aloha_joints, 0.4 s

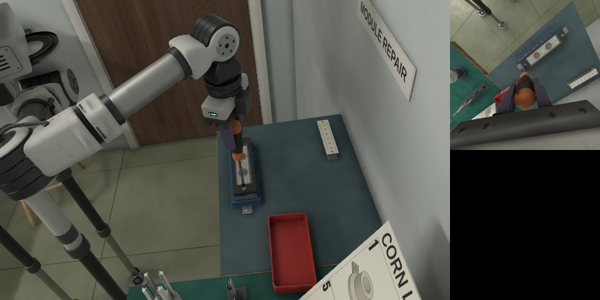R joints 103 102 -76 110 -73 99 -121, 548 -323 219, 0 0 -100, 76 65 0, 33. Torso joints 673. Camera 358 -880 759, 20 69 -70, 89 -43 -16
[1.801, 1.781, -1.323, 1.917, -1.282, 1.728, -2.110, 0.30, 0.673]

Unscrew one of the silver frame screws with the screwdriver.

[1.826, 1.867, -1.376, 1.924, -1.221, 1.642, -1.197, 0.21, 0.673]
